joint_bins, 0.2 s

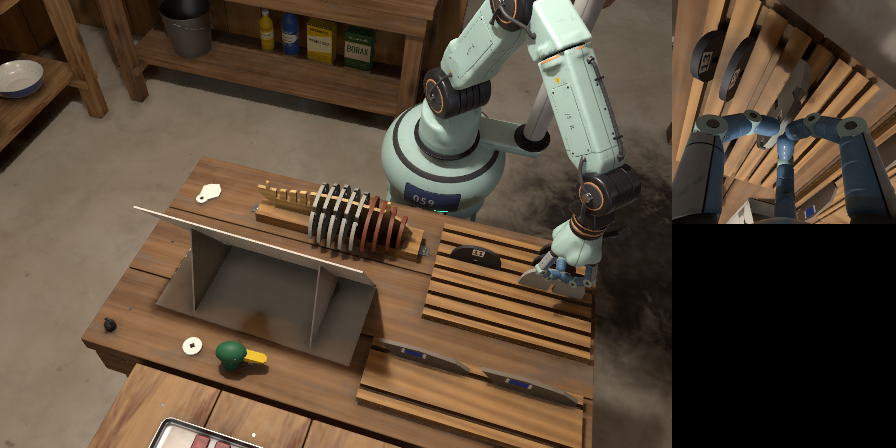R joints -40 15 108 -8 49 45, 338 286 955, 1 1 -100, 100 -1 1, 6, tips 0 -14 133, 8 6 131, -7 6 131. Torso joints 230. Base. Camera 1077 29 1882, -61 -17 -77, -29 96 2

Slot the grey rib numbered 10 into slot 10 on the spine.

138 110 136 131 136 110 0 128 128 128 128 128 128 128 128 128 128 128 128 128
